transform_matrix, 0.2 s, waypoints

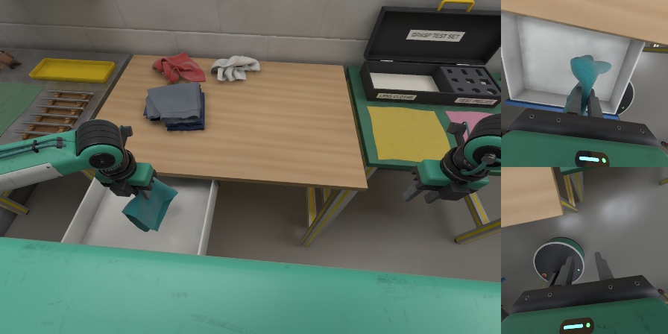R 400 -370 932, 1 0 -100, 0 -100 0, 40. L 371 307 885, 0 0 -100, 0 -100 0, 12. Base. Head 5 57. Camera 123 6 1439, 54 5 -84, 9 -100 0
right matrix: 1.000 -0.003 0.009 0.400 -0.003 -1.000 0.005 -0.370 0.009 -0.005 -1.000 0.932; gripper: 0.040
left matrix: 1.000 -0.003 0.002 0.371 -0.003 -1.000 0.003 0.307 0.002 -0.003 -1.000 0.885; gripper: 0.012
base: 0.000 0.000 0.000
head: 0.086 0.996

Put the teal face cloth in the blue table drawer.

right matrix: 1.000 -0.003 0.009 0.400 -0.003 -1.000 0.005 -0.370 0.009 -0.005 -1.000 0.931
left matrix: 1.000 -0.003 0.003 0.364 -0.003 -1.000 -0.010 0.318 0.003 0.010 -1.000 0.860; gripper: 0.007
